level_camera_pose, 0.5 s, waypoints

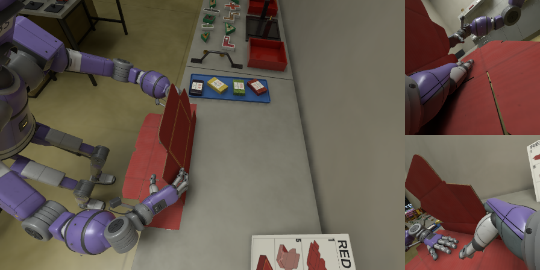R -78 651 262, 2 46 89, 97 -23 10, 89, tips 15 -6 124, 22 97 126, 4 99 125, -12 100 122. L -94 801 480, 1 92 -40, -6 40 92, 31, tips 56 -104 75, 27 -145 95, 4 -155 99, -18 -146 95. Base. Camera 1528, 5 83 55, 100 -6 0
R481663316502546589597477510089t500500500i500500500m500500500r500500500 L477700370501592460494540592031t500500500i500500500m500500500r500500500 B500500500

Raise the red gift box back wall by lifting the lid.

R471671314497562579584459536088i499499501r500501500 L476702370500593464494536593015i500506507m499508510r499507508
